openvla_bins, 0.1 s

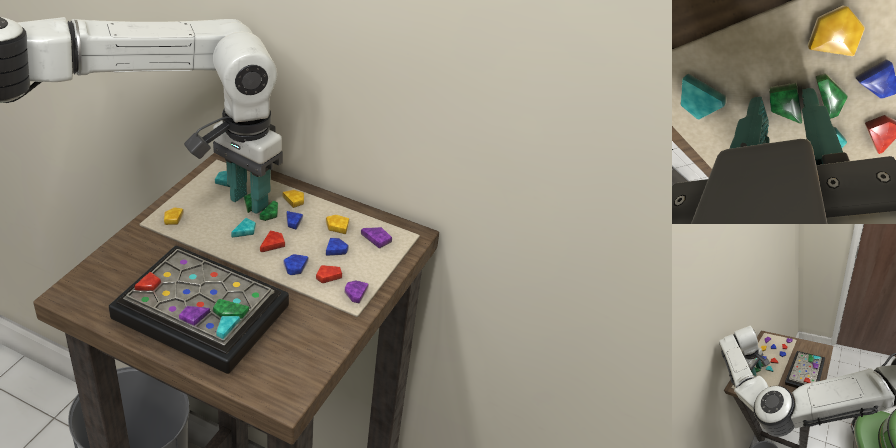R -133 -41 1341, -4 78 63, 79 41 -46, 34. Base. Camera 836, 4 -78 -63

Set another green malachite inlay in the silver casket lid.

128 128 128 128 128 128 55 128 128 128
